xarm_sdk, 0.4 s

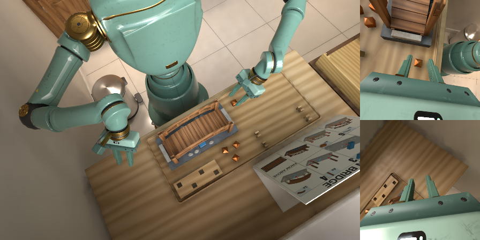R 498 -320 206, 45 -33 -83, -60 -80 -1, 30. L 431 161 55, 1 -57 -82, -100 -1 -1, 40. Base. Camera 715 -136 923, -34 6 -94, 45 89 -11
right.set_servo_cartesian([497.7, -319.5, 205.8, -179.3, -33.9, -37.0])
right.set_gripper_position(229)
left.set_servo_cartesian([430.8, 161.2, 54.7, -179.5, -35.1, -89.7])
left.set_gripper_position(309)
base.move(0.0, 0.0, 0.0)

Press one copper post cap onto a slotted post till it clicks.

right.set_servo_cartesian([497.8, -319.6, 205.6, -179.3, -33.9, -37.0])
left.set_servo_cartesian([430.8, 162.7, 26.6, -179.6, -35.1, -90.1])
left.set_gripper_position(217)
